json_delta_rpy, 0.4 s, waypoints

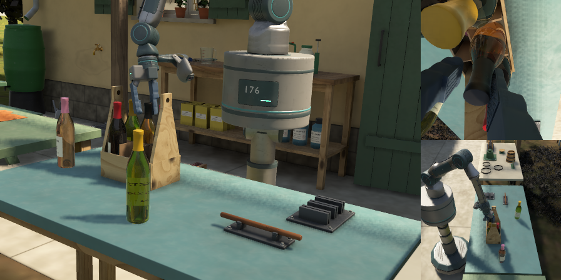R 446 -283 217, 22 21 -95, -67 74 1, 36. Base. Camera 1917 372 514, -93 -29 -23, -30 95 4

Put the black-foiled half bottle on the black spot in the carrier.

{"arm": {"position": {"x": 7.3, "y": 4.5, "z": 43.1}, "grip": 0.57}, "base": {"forward": 0.0, "left": 0.2, "turn_left": 0.0}}
